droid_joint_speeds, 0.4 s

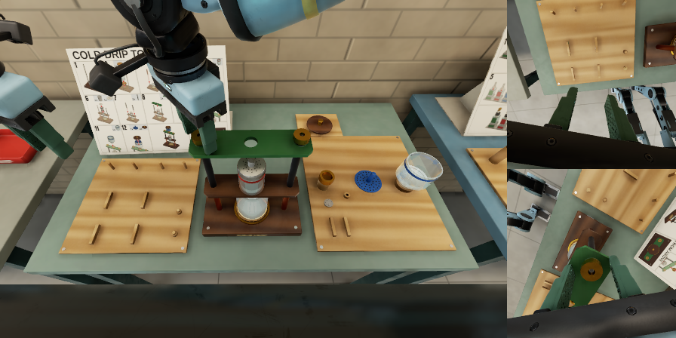R joints 147 -5 -113 83 -53 72 124, 441 89 291, 1 1 -100, 75 66 1, 49. L joints 142 66 -105 120 104 -94 33, 416 321 295, 1 0 -100, -33 -94 0, 39. Torso joints 423. Base. Head 0 55. Camera 177 0 572, 57 0 -82, 0 -100 0

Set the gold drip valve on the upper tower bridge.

[0.02, 0.01, 0.02, -0.02, 0.01, 0.04, -0.03, 0.49, 0.00, 0.00, 0.00, 0.00, 0.00, 0.00, 0.00, 0.64, 0.000, 0.000, 0.000, 0.000, 0.00, 0.00]
